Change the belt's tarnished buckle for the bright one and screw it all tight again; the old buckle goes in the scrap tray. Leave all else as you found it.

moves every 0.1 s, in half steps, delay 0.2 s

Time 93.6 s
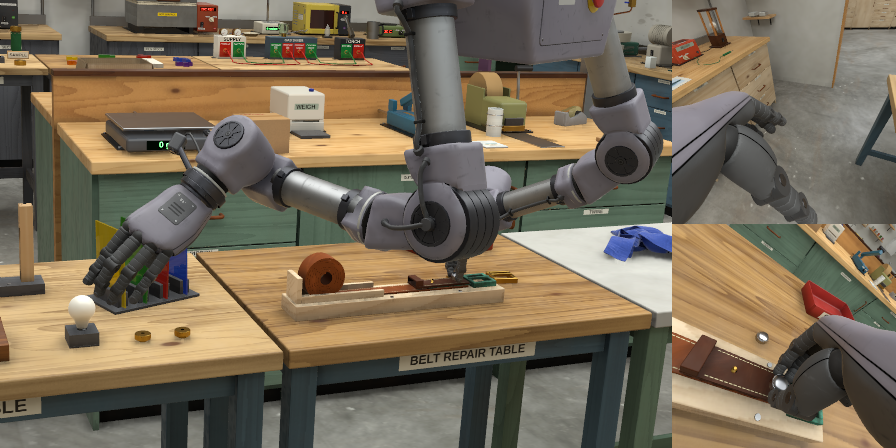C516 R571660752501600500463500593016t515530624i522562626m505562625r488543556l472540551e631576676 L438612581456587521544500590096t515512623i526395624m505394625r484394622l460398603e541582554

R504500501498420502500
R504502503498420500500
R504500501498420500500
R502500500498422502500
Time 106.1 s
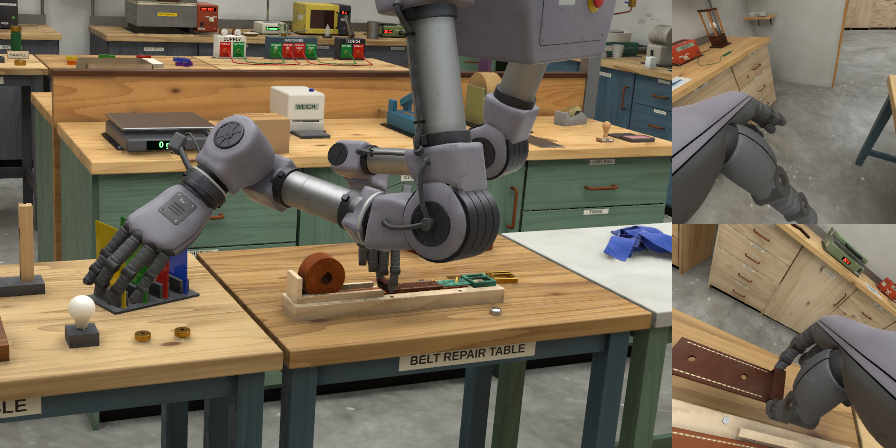C516 R532655713505600499521498402020t514520624i522566626m505545563r488543555l472540551e573583684 L438612581456587521544500590096t515512623i526395624m505394625r484394622l460398603e541582554

R496570491
R498552498
R502530502
hold
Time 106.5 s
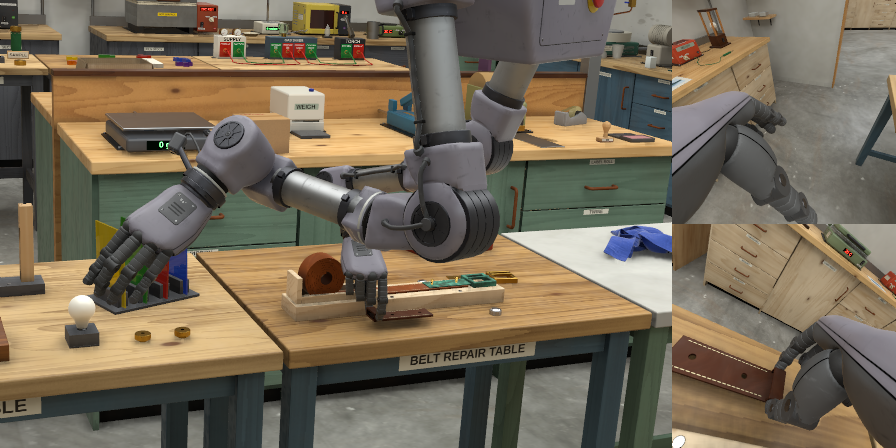C516 R528667706506600500520499402021t514520624i522566626m505545563r488543555l472540551e566582680 L438612581456587521544500590096t515512623i526395624m505394625r484394622l460398603e541582554

hold
hold
R500500500t504521495i498479492
Rt502509499i499491498
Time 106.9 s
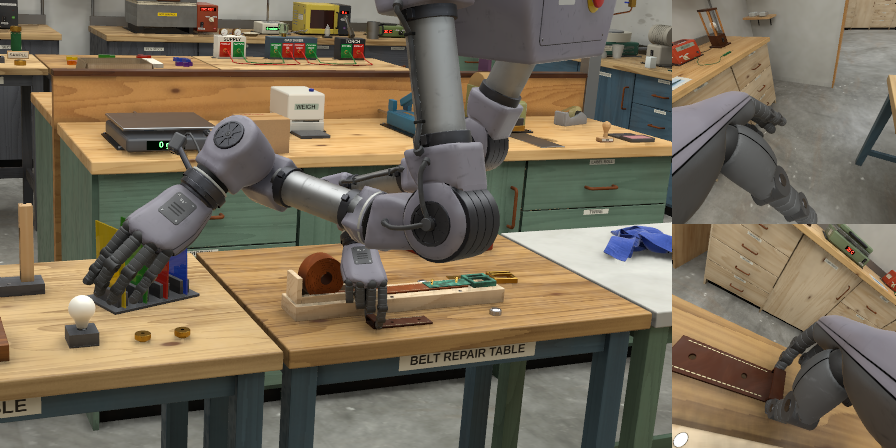C516 R528670706506600500520499402021t514520624i522566626m505545563r488543555l472540551e564581681 L438612581456587521544500590096t515512623i526395624m505394625r484394622l460398603e541582554

Rt500499500i500501500
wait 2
Rt500500499i500500499
Rt500498500i500502500
Rt501495500i501507500m500499502r500499502l500499502
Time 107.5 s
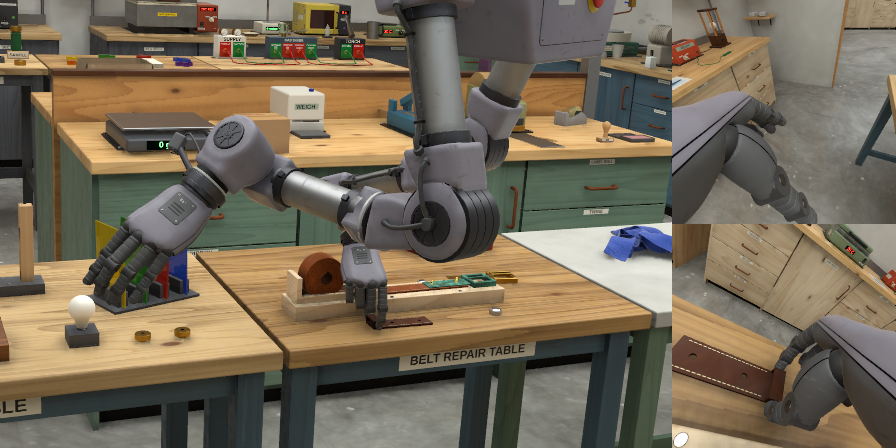C516 R528670706506600500520499402024t514517624i522568626m505545563r488543555l472540551e564581681 L438612581456587521544500590096t515512623i526395624m505394625r484394622l460398603e541582554

Rt501492500i501512500m500499506r500498506l500499504
Rt501496500i501509500m500498507r500498508l500499504
Rt500499501m500499507r500498506l500499505
Rt500502501m500500505r500499504l500499504
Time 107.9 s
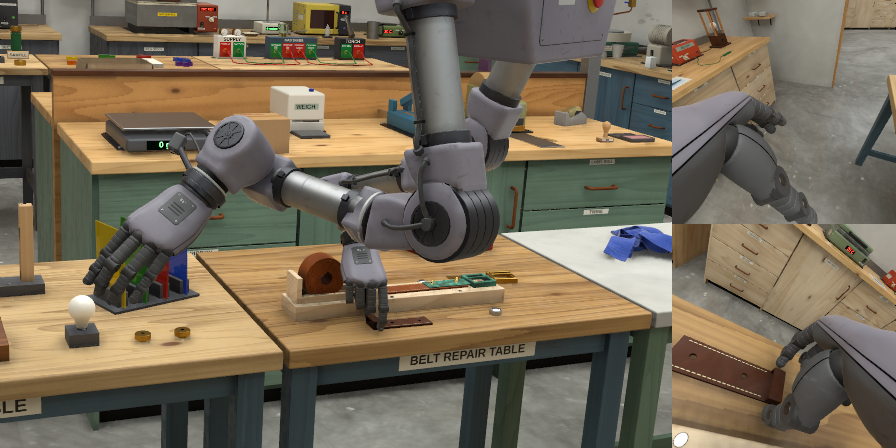C516 R528670706506600500520499402034t515511624i523577626m505543567r488541560l473539554e564581681 L438612581456587521544500590096t515512623i526395624m505394625r484394622l460398603e541582554

R500498500500502498500t500503500m500501504l500499503
R498476500501512496500r500500502l500500502
R498446500501526494500
R510430510502548490500
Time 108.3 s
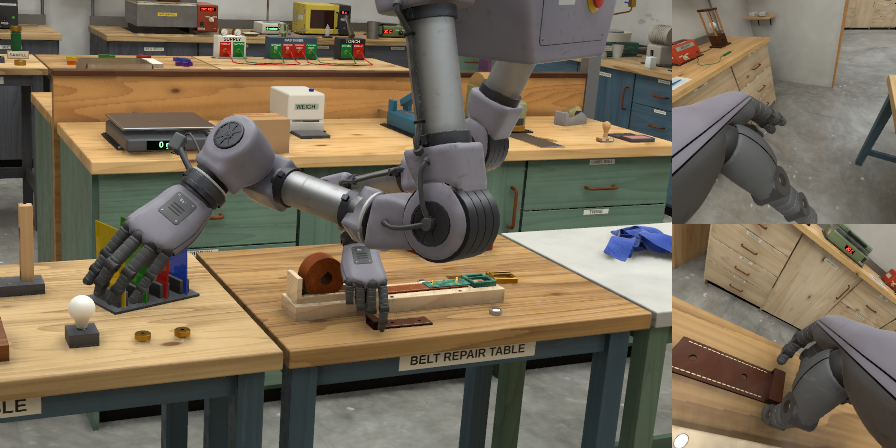C516 R528668706507600500517499401033t515514624i523579626m505543574r489540565l473538559e565582681 L438612581456587521544500590096t515512623i526395624m505394625r484394622l460398603e541582554

R522430522501566486500
R534452535499576484500
R545480545497580483500
R550498550493582484500
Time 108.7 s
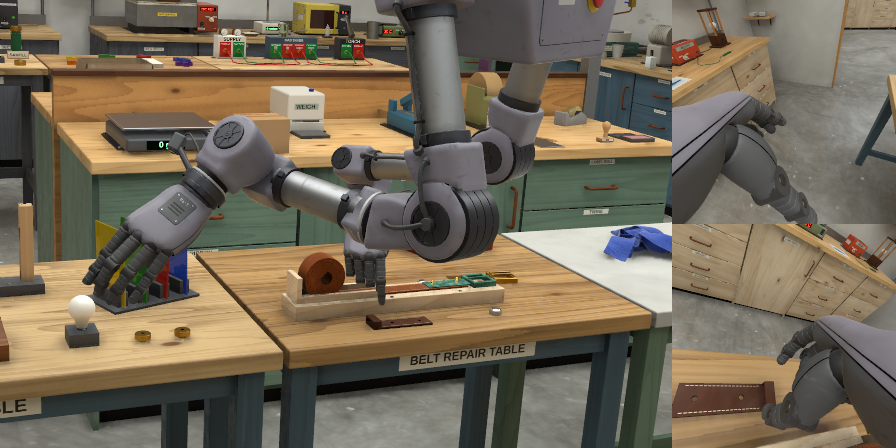C516 R531655709514599498482501402033t515514624i523579626m505543574r489540566l473538559e575584680 L438612581456587521544500590096t515512623i526395624m505394625r484394622l460398603e541582554

R553502554490582486500
R551502554490580488500
R553502554488580488500
R555502555486582489500
